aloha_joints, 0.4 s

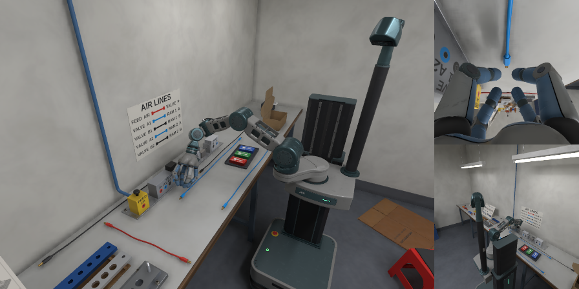R joints 39 52 57 68 -56 45 -98, 393 -558 73, 59 6 -81, 49 77 42, 33, tips 0 -26 157, 26 0 157, 0 26 158, -26 0 157. Torso joints 553. Base. Camera 1150 93 822, -76 -45 -47, -51 86 -1
[0.685, 0.910, 0.993, 1.181, -0.982, 0.786, -1.710, 0.20, 0.000, -0.026, 0.157, 0.026, 0.000, 0.157, 0.000, 0.026, 0.158, -0.026, 0.000, 0.157, 0.553, 0.000, 0.000, 0.000]

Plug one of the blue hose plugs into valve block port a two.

[0.739, 0.868, 0.933, 1.173, -1.059, 0.828, -1.621, 0.21, 0.000, -0.026, 0.157, 0.026, 0.000, 0.157, 0.000, 0.026, 0.157, -0.026, 0.000, 0.157, 0.553, 0.000, 0.000, 0.000]
